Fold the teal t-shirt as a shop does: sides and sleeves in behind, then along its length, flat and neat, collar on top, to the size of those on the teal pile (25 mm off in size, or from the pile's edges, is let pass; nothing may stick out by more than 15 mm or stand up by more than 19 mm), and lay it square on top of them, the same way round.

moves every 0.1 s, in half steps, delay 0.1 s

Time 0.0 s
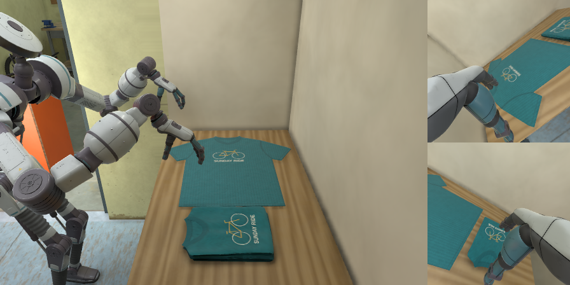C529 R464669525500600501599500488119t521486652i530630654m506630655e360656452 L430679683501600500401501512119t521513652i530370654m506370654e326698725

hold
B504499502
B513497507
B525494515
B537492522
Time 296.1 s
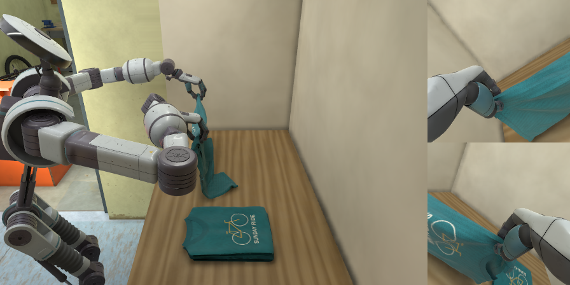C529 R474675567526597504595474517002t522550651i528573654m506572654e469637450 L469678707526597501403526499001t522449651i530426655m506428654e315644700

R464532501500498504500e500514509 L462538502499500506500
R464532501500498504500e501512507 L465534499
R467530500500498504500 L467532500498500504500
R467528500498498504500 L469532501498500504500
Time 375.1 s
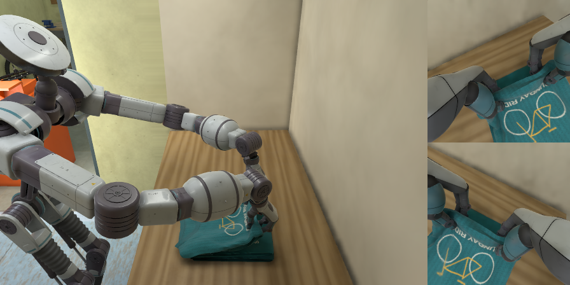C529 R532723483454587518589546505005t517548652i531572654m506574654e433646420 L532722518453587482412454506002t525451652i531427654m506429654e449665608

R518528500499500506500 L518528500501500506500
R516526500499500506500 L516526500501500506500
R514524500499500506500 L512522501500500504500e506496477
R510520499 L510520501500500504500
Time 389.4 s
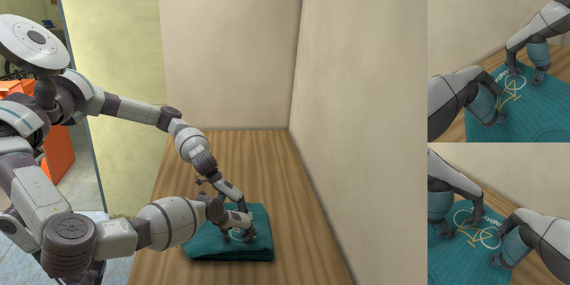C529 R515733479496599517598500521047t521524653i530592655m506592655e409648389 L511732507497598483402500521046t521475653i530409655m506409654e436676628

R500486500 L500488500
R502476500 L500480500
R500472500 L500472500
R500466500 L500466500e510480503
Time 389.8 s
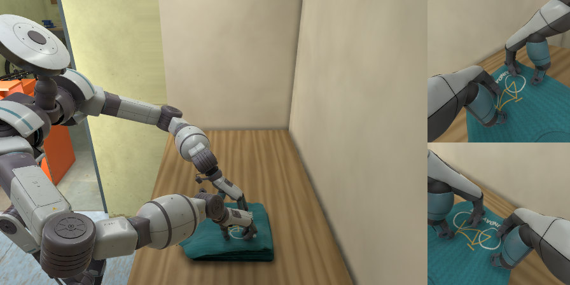C529 R516728479497599517598500520047t522524653i530592655m506592655e409646389 L511728507496598483402500521047t521475653i530409655m506408655e437675628

R498466500t500501500i500499500m500499500 L498462502502498500500t500499500i500501500m500501500e511478505
R490466501498502500500 L491464507504496500500e505482508
R482466500496506498500i500498500m500498500 L483468514504496500500m500502500e501484512
R474472499496506498500t500501500i500499500m500499500 L474472519504496500500
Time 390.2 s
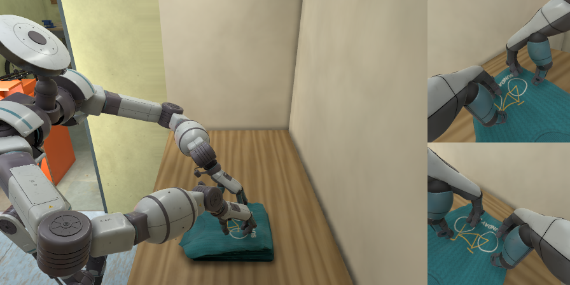C529 R514721479498599515598500518045t522525653i530591655m506591655e407643387 L509720509497599485402500519045t521475653i530410655m506409655e438670630

R466480498494506501500t500502500i500498500m500498500e486484485 L466480524506494499500t500498500i500501500m500502500
R463488496494508501500t500503500i500498500e486486485 L463488526506492499500t500496500i500503500
R459494496494508499500t500501500 L463496528508490499500t500499500i500501500m500502500
R455504495492508501500t500502500i500498500m500499500 L463504528510490501500t500498500i500502500
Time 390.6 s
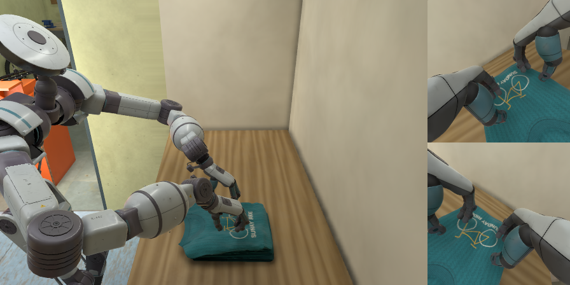C529 R505718478499599511599500513041t522527653i530588655m506589655e404641383 L501717515499599489401501513040t522472653i530412655m506411655e436670634

R459498492492510501500t500506499i500496499m500497499 L467498528508492501500t500494499i500504499m500503499
R459500492492510501500t500501500i500499500m500499500 L467498528508492501500t500499500i500501500m500501500
R457502495492508501500t500504499i500497499m500498499 L467502528508492501500t500496499i500503499m500502499
R461502494492506501500t499499500i500501500m500499500e489494491 L471500525508492499500t500501500i500499500m500499500e495492513
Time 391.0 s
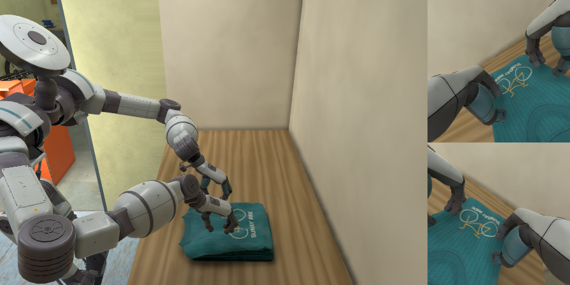C529 R496718477500600506600500506036t522530653i530586654m506587654e400642380 L494717521500600494400500506036t522469653i530414654m506413654e434670638

R463502494494506501500t500502500i500499500e491492493 L475500525508494499500i500500501m500501500
R467500493494506501500t500499501i500501501 L478498522506494501500t500499500i500500501
R471502495496506500500t500502500 L480502518504494502500t500501500i500500501
R477500494496504500500t500499500 L483500514504496500500
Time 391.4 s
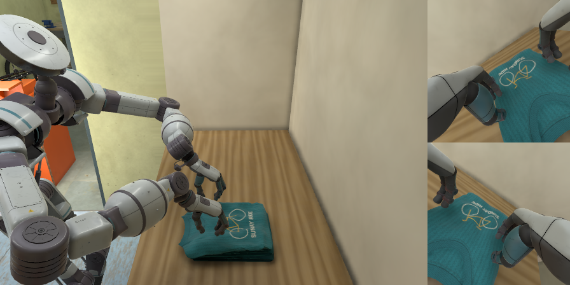C529 R489718475500600502600499501035t522531653i530586655m506586654e398641379 L488717526500600498400500501034t522469653i530414655m506414654e433669641

R481500496496502500500 L487500511504498500500
R490500499 L493500507i500501499
hold
hold
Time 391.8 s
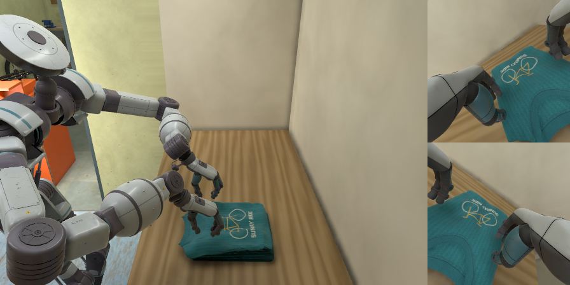C529 R486718474501600500600499500036t521530653i530586655m506586654e397641378 L486717528501600500400501501035t521470653i530415654m506414654e432669641

hold
R500504498t500501500i500498499m500499500 L498504502m500501500
R498508498t500503499i500497499 L494508503t500498500i500501500
R496514498t501510498i500493498m500498499 L490514503t501490498i500506499m500503499
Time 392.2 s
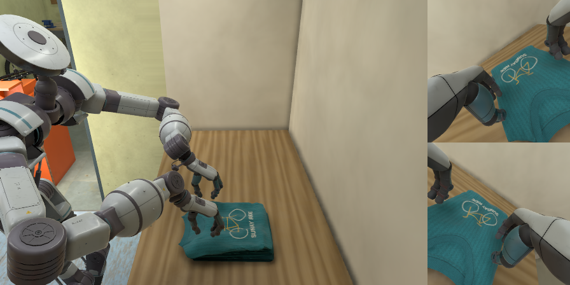C529 R486719474500600500600500500034t522531653i530585654m506586654e397642378 L486718528500600500400500501035t521470653i530415654m506415654e432669642

R496516500t500502500i500498500m500498500 L488518503t500498500i500501500m500502500
R498522500t500499501i500502501m500500501 L488522505t500501500i500499500m499500500
R498524500t500503500i500499500m500498500 L488524505t500497500i500502500m500502500
R498528498t500498501i500501501m500500501 L492528503t500502501i500499501m500500501
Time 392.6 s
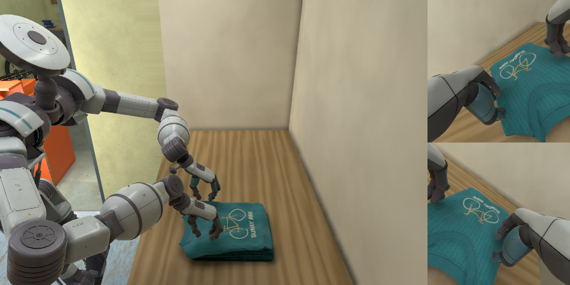C529 R486723474500600500600500500030t522534653i530583654m506585654e397644378 L484722529500600500400500501030t522467652i530416654m506416654e430671643

R498530498t500501500i500497500m500496500e502508504 L496530500t500498501i500503501m500503501e496508500
R498530500t500506499i500496500m500497500 L498530500t500496500i500502500m500502500e498506500
R500528500t499500500i500499500m500499500 L498528500t501484496i500511497m500506498
R500526500t500503500i500498500m500499500 L498528500t500499500i500502500m500502500
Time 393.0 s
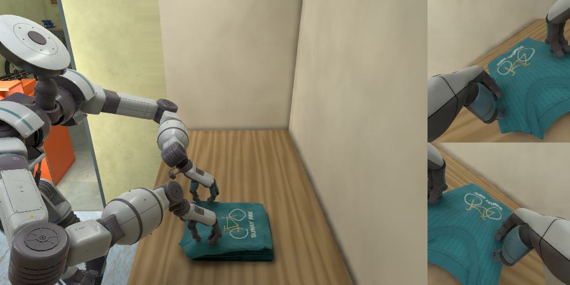C529 R485730474500600500600500500022t522538652i530579654m506581654e397646379 L483729529500600500400500501020t522461652i530421654m506419654e429673643

R500522500t500497501i500501500 L500522500t499504501i500498501m500500501
R498516500 L500516500m500498501
R498514500t500498500 L500514500t499506501
Li500498500
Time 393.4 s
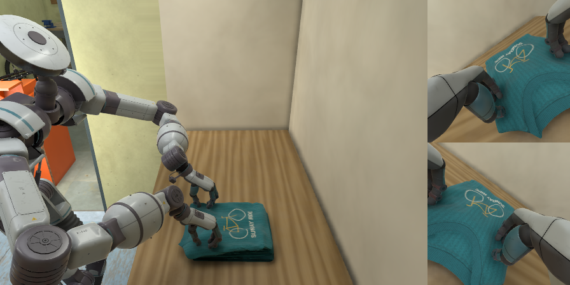C529 R485734474500600500600500500023t522536653i530580654m506581654e397648379 L483732529500600500400500501022t521463653i530421654m506420655e428675643

Ri500501501 L500506500t500504501i500497500
Rt499498501 Lt500504501
Lt500504501i500497501
Rm500499500 Li500497501
Rt500498500i500502500 Lt500504501i500497501m500499500
hold
Rt500497500 Li500496501
hold
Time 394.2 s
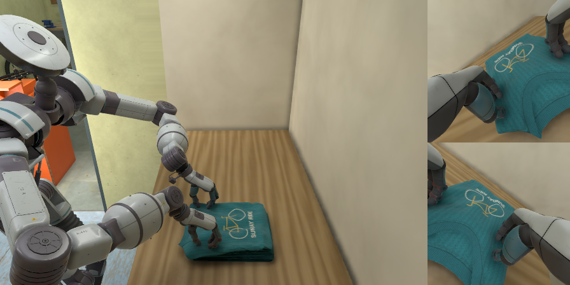C529 R485734474501600500600499500025t521535653i530580654m506581655e397649379 L483733529501600500400501501024t521464653i530420654m506419654e428675643

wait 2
Lt500504500i500496501
hold
Ri500502501
Li500496501m500499501
Rt500498501 Lt501504501
hold
R500500498 L500502502
R500494498 L500494502
R502484500 L502484500
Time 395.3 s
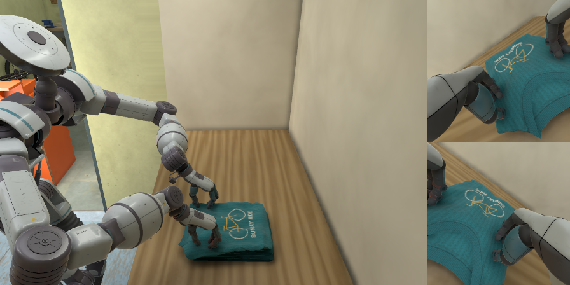C529 R485733474501600500600499500025t521535654i530581655m506581655e397648379 L483732529501600500400501501026t522466653i530419655m506419655e428675643

R502474500 L502476500t500502501
R502468500t500500499i500501500e502478498 L502470500t500500501i500501500e508482501
R500466500t500501499i500499499 L500464500t500498500i500503500e510480501
R504464500 L504462500t500497499i500503499m500501499e510482499
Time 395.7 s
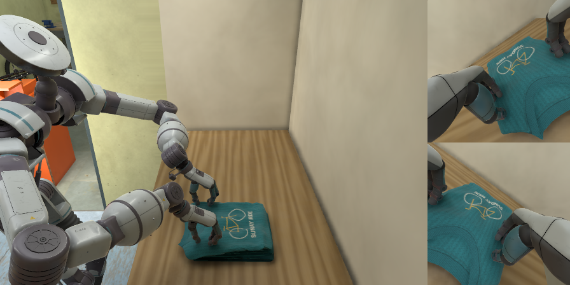C529 R485727474501600500600499500027t521534654i530582655m506580654e397645378 L483727529501600500400501500030t522468654i530417655m506419655e430672643

R508464501t500501500m500501500 L512466497e510484495
R514464502 L520464496e513482493
R519470504 L524468495
R517478504 L524476495
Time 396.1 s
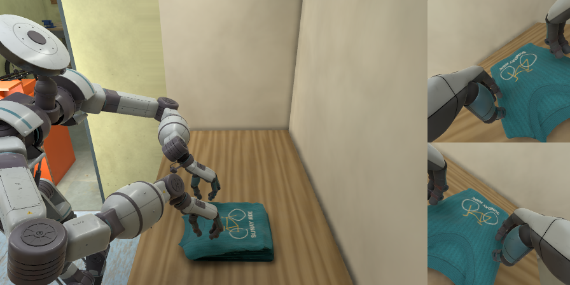C529 R488719474501600500600499500025t521535653i530581654m506581655e398641379 L486719529501600500400501501025t522465653i530419654m506420654e432669642

R519476504 L528476495
R516482502 L524482495
R514488502 L518488496
R510492501 L512492497
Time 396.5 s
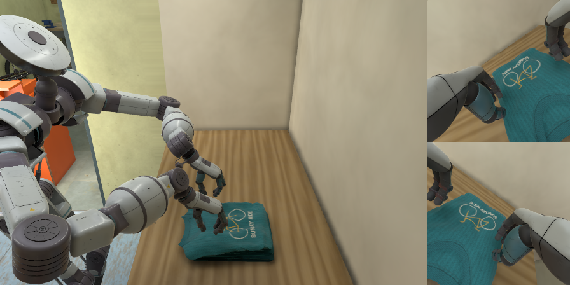C529 R491715475500600500600500500025t521535653i530581654m506581655e400640380 L491714528500600500400500501025t522465653i530419654m506420654e434667640

R504496502 L506496499
L502500500
hold
hold
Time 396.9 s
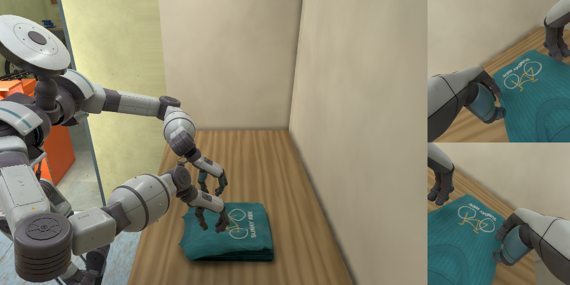C529 R492714475500600500600500500025t521535653i530581654m506581655e401639380 L492713528500600500400500501025t522465653i530419654m506420654e434667640

R508502501 L510502499
R518502502502500502500i500499500m500499500 L520502496498500500500t499499500
R526502503504498502500 L530500495496502500500t500497499i500501500
R531500505t500501500 L534502494496504500500t500499500e506492495
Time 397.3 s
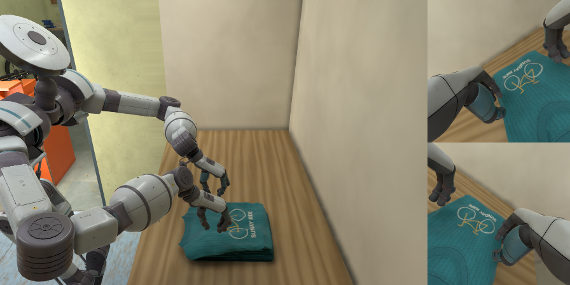C529 R496714476499600501600501501025t521535653i530580654m506580655e402640381 L496713527500600499400500501024t521464653i530420654m506420654e435667639

R533500507504496500500t500503500i500499500 L537502492496504500500t500498500
R537500508504496500500t500501500m500499500e515496512 L541500492496504500500t500496499i500503499m500502500
R543502507506496499500e520498516 L545502491494504501500t499500500i501500500m500499500
R547502507506496499500e520502518 L549502489494504499500t500497500i500502500m500501500
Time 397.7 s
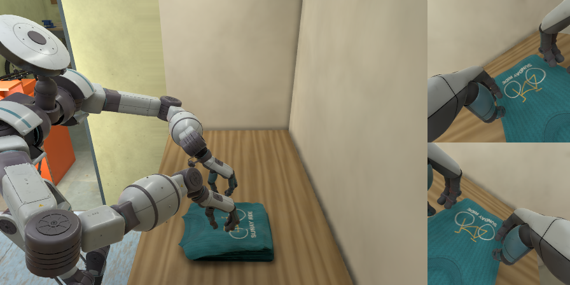C529 R504714478499600505600501504022t521537653i530579654m506580654e406639384 L505713525499600496400499504020t522461652i530422654m506421654e437665637

R549506507506496499500e520504518 L553506488494504499500t500502501i500499501
R553502508506494499500t500501500i500499500m500499500 L557502488494504499500t500499500
R553506508506494499500t500503500 L557506488494506501500t500501500
R555506510506494499500t500501500 L557508488492506499500i500501500m500501500
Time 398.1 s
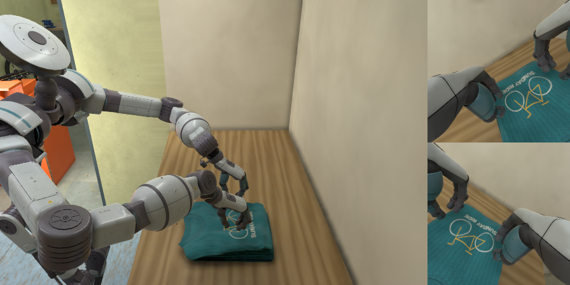C529 R515715480498600509600501508021t521537653i530579654m506579654e411640389 L517715522498600492400499508020t521462653i530421655m506421654e439666633

R555508508508496499500t500502500m500499500 L557508486492506499500e510500479
R555510510508496499500t500499500 L557510488492504499500e512498477
R553514508506496497500 L557512486494504499500e511500473
R551520509504496498500 L551522486e511506471
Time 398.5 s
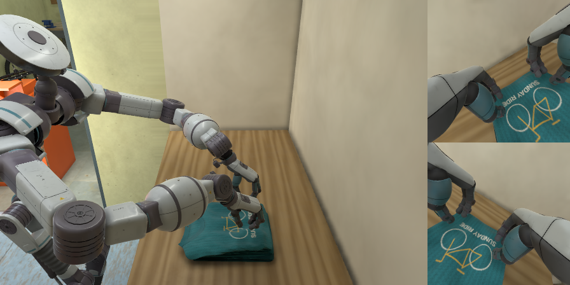C529 R527718482498599514599500512020t521538653i530578654m506578654e416642396 L530717518498599487401499512020t521462653i530422655m506422654e441666627

R545526507 L545526489498502498500
R539534506502498500500 L537534490496502498500
R525538503 L523538493
R510540501 L510540497
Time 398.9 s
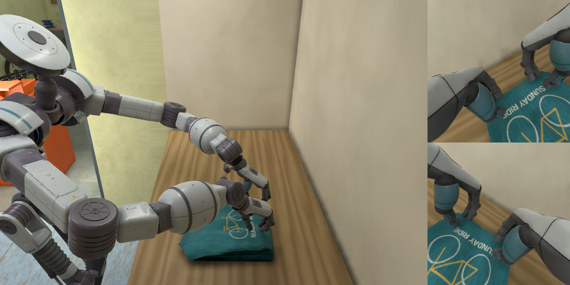C529 R535725483497599515599501514020t521537653i530578654m506578654e421646402 L538724516498599485401500514020t521462653i530422655m506422654e443668621

R502538502e503514508 L502540500
R500534500 L500536500
R500530498 L500530502500500500500
R500526500 L500524500
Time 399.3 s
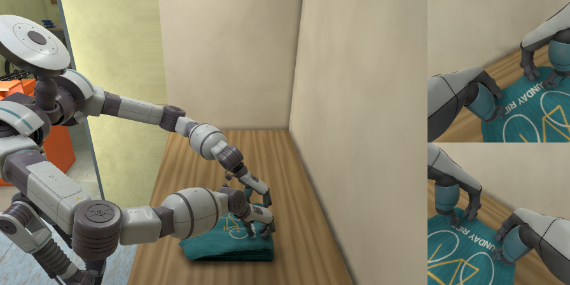C529 R536732483498599515599500514020t521537653i530578654m506578654e421650403 L538731516498599485401500514020t521462653i530422655m506422654e442672620

R500516500m500501500 L500516500
Rt500501500 L498510500m500500501
Rt500501500
Rm500502501
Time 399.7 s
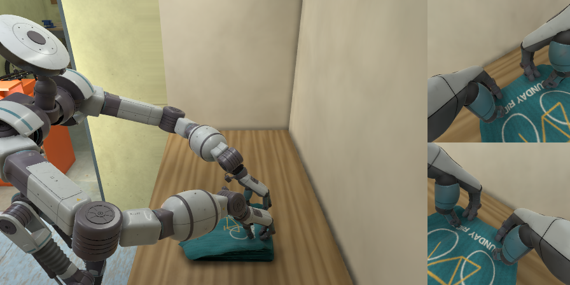C529 R536733484498599515599500513019t522538653i530578654m506577654e421651404 L538732516498599485401501514020t522462653i530422655m506422654e442673620

Lm500500501
R500504500 L500506500t500500501
R500494500i500500501m500502502 L500498500e502490504
R502484500 L500488500m500499501
R502474500 L500476500
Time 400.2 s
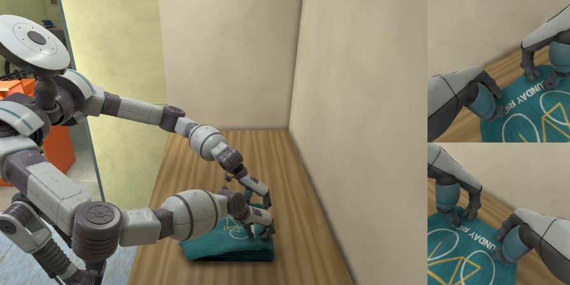C529 R536732483498599515599500513020t522538653i530579655m506579655e421650403 L538731516498599485401500514020t522462654i530422655m506422655e442671620

R498468500t500499500i500501500m499502501 L498466500t500501500i500499500m500498501
R496460498m500501499 L498460500m500499500
R494460497498502500500m500500499e499474490 L494460503502500500500
R487462493496502500500t500496500i500503500m500502499e495472487 L487462507504498500500t500503499i500496500m500497499
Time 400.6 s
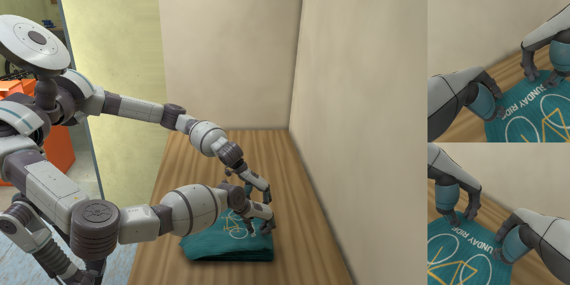C529 R535724483498599515599500513022t521537653i530579655m506580655e421646401 L538723516498599485401500514022t521463654i530421655m506421655e443669622

R481464490496504500500t500498500i500501500m500501500e490476481 L481464514504496500500t500501499i500499500m500500499
R474466485496504500500t500495500i500504500m500504500e483478476 L476464519506494499500t500504500i500496500m500497500
R468470481494504501500t500499500i500501500m500501500 L468470522506494501500t500502500i500499500m500499500
R468468479494506499500t500496500i500504500m500504500 L466468522506496499500t500505500i500496500m500495500
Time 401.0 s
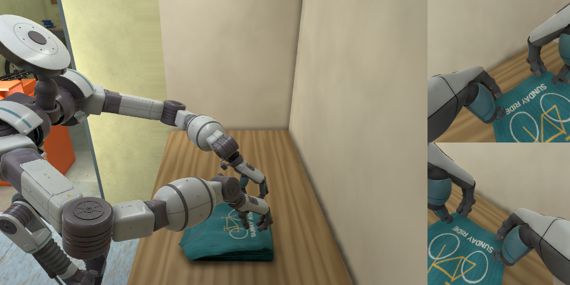C529 R530716480499599511600500510029t521533653i530583655m506583655e417641396 L532715520499599489400501510027t521466653i530418655m506418655e442665626

R464476480494506501500t500499500i500501500m500501500 L462474520506496501500t500501500i500499500m500498500
R464478482494504501500t500496500i500504500m500504500 L462476520506494501500t500504500i500496500m500496500
R466478482494504501500t500499500i500501500m500501500 L464478520506494501500t500501500i500499500m500499500e496482523
R466482484494506501500t500496500i500504500m500504500 L462482520506496501500t500505500i500495500m500496500
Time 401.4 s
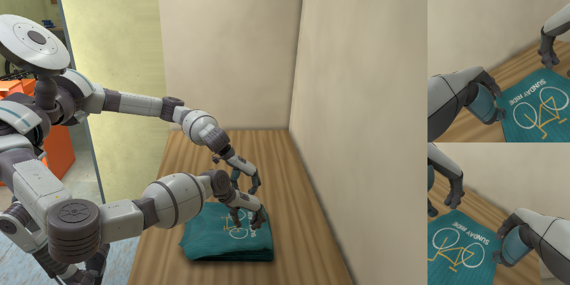C529 R522711475500600507600500506034t521531653i530585655m506586655e412638390 L524710525500600493400500506034t521469653i530415655m506415655e440662632

R466484484494506501500t500499500i500500499m500501500e484482482 L462484518506496501500t500501500i500499500m500499500
R468486487494504501500t500496500i500504500m500504500 L463486516506496501500t500504500i500496500m500496500
R470488485494504501500t500499500i500501500m500500499 L465490516506496501500t500501500i500499500m500499500
R473492489t500496500i500504500m500503500 L467494514506496501500t500505500i500496500m500496500
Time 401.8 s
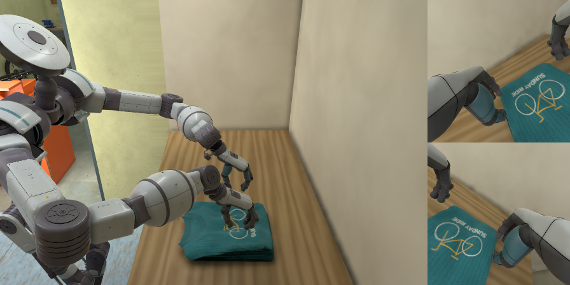C529 R515708472501600502600499502040t521528653i530588655m506589655e409635386 L516707529500600497400500503040t521472653i530412655m506411655e439661636

R475494491496502502500t500499500i500501500m500501500 L471494511504496500500t500501500i500499500m500499500
R479496490t500495500i500504500m500504500 L475496511504498500500t501504500i500496500m500496500
R483498492498502500500t500493500i500507500m500507500 L479498510504498502500t501506500i500494500m500494500
R491500495t500490500i500510500m500510500 Lt500510500i500490500m500490500
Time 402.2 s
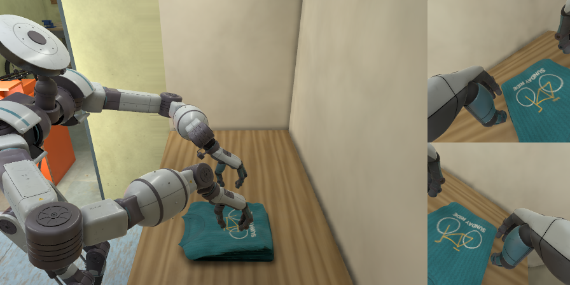C529 R510707470500600500600500500048t521524653i530592655m506592654e406635384 L510706532501600500400501500048t521476653i530408655m506408655e437661639

Rt501490500i500510500m500510500 L498500500t500511500i500490500m500490500
R500502500
Lt500504500
Rt500498500
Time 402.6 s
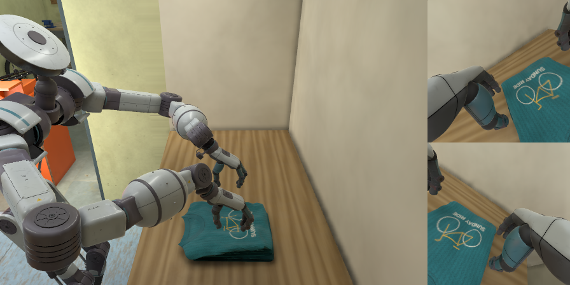C529 R510707469500600500600500500067t522514653i530602655m506602654e405635383 L510706532500600500400500500068t521486653i530398655m506398655e437661639

R498500498 L498500502
R493496495t500498500i500502500m500502500 L493498507t500501500i500498500m500498500
R487494489m500501500 L485494514
R482490484t500497500i500503500m500503500 L480490520t500503500i500497500m500497500e489488525
R478488480t500498500m500502500 L478488524t500502500i500499500m500499500
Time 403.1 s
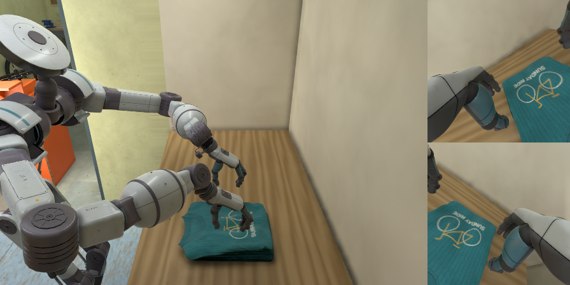C529 R508706468500600500600500500070t522513653i530603655m505603654e403634381 L508705534500600500400500500070t521487653i530396655m506396655e436660642

R473486477t500495500i500504500m500505500 L477486527t500505500i500496500m500496500
R471486473t500498500i500501500m500502500e471484477 L473486529t500502500i500499500m500499500
R469484471t500496500i500504500m500504500 L469486533t500504500i500496500m500495500
R469482469t500498500i500502500m500501500 L466484536t500501500i500499500m500498500
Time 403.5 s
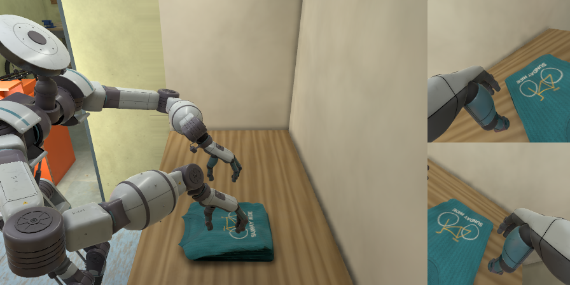C529 R502703462500600500600500500077t521509653i530606655m505607654e396632376 L502702540500600500400500500077t521491653i530394655m506394655e432658649

R464482468t500495500i500505500m500505500 L464482538t500505500i500495500m500495500
R464482468t500498500i500502500m500502500 L464482538t500502500i500498500m500499500
R462482468t500496500i500504500m500505500 L464484538t500505500i500495500m500496500e470480541
R462482466t500498500i500502500m500502500 L464484538t500502500i500498500m500499500
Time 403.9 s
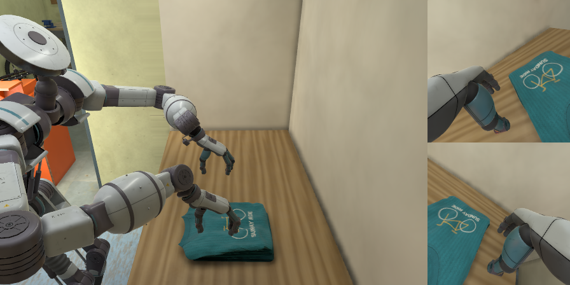C529 R494699455501600500600499500084t521506653i530610655m505610654e387630370 L494698548501600500400501500084t521494653i530390655m506390655e425655658

R464480466t500495500i500505500m500505500 L464482540t500505500i500495500m500495500
R464482466t500498500i500502500m500502500 L464484540t500502500i500499500m500498500
R466482467t500495500i500505500m500505500 L466482538t500505500i500496500m500495500
R467484469t500498500i500502500m500502500 L468482536t500502500i500498500m500498500
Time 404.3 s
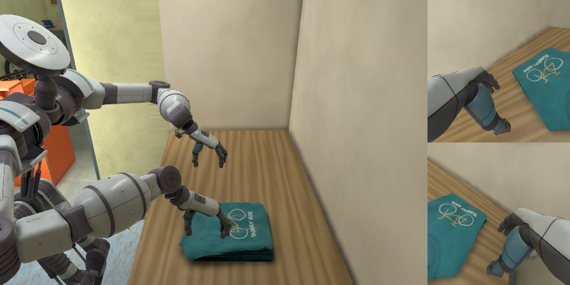C529 R486695448501600500600499500092t521502653i530614655m505615654e376628365 L486695557501600500400501500091t521498653i530386655m505386655e418651667

R469484471t500495500i500505500m500505500 L469484533t500505500i500495500m500495500
R473484473t500498500i500502500m501502500 L471488531t500502500i500498500m500498500
R475486476t500495500i500505500m501505500 L475488527t500505500i500495500m500495500
R478490480t500498500i500502500m500502500e473488491 L478488522t500502500i499498500m500498500
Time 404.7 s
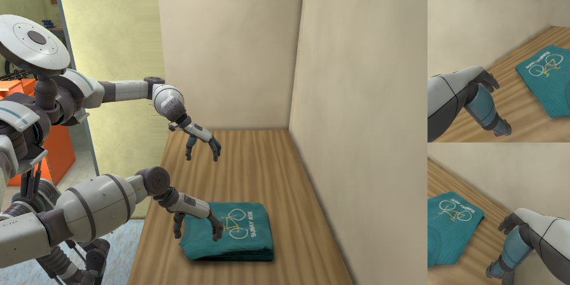C529 R480691442500600500600500500101t521497653i530619655m506619654e367627361 L480691564500600500400500500100t521503653i530382655m505382655e411648673

R482492484t500495500i500505500m500505500 L484490520t501505500i499495500m500495500
R487492487t500493499i500505499m500507500 L488494515t501506500i500493500m500493500
R493496493t500492499i500507499m500509500 L493496509t501509499i500491499m500490500
Rt500494499i500506499
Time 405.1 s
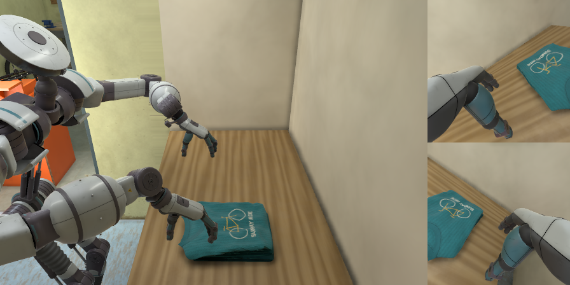C529 R476689438500600501600500500114t521490653i530625655m506625655e363626360 L476689568500600500400500500114t522510653i530375655m505375655e407647676

Lt500503499
hold
hold
hold
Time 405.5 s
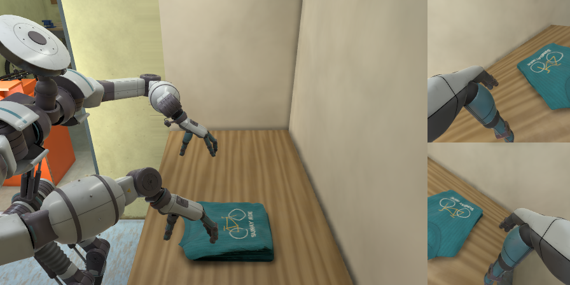C529 R476689438500600501600500500119t521486652i530629654m506630655e363626360 L476689568500600500400500500119t522514652i530371654m505370655e407647676

hold
hold
R500500500
hold
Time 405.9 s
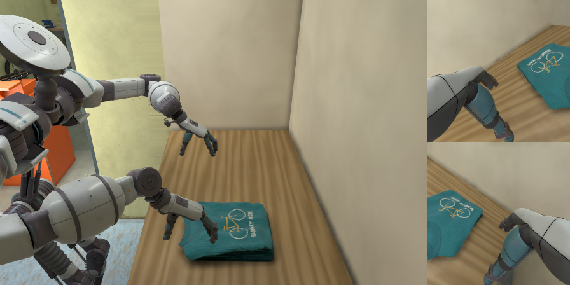C529 R476689438500600500600500500119t521486652i530628654m506630655e363626360 L476689568500600500400500500119t522514652i530371654m505370655e407647676

hold
hold
hold
hold
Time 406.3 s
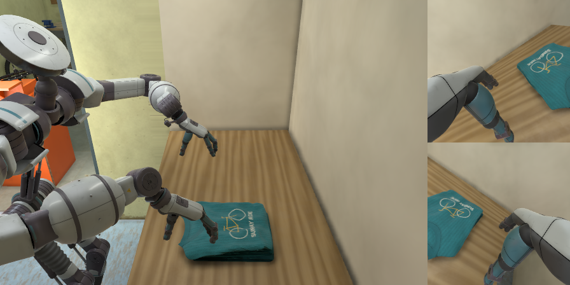C529 R476689438500600501600500500119t521486652i530628654m506630655e363626360 L476689568500600500400500500119t522514652i530371654m505370655e407647676

done
